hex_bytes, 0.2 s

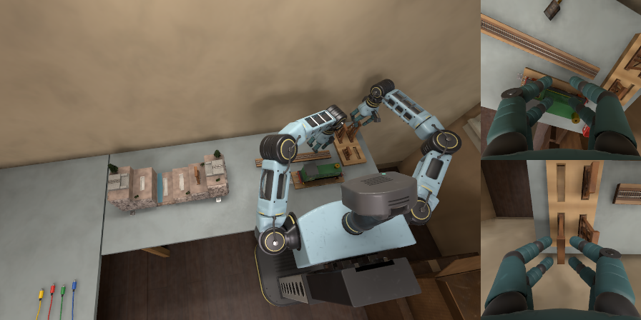R 590 985 716, 0 100 -1, -98 0 -18, 25, tips 19 -20 131, 19 21 131, -19 20 131, -19 -20 131. L 357 961 561, 0 100 0, 86 0 51, 24, tips 19 20 131, 19 -20 131, -19 -20 131, -19 20 131. Base. Camera 1986, 0 89 45, 100 0 0

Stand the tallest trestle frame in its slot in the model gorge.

800800800800800800DC78008408008007C28018007CE80180083F801800800800800800800C94800800800800800800800800800800800800800800800
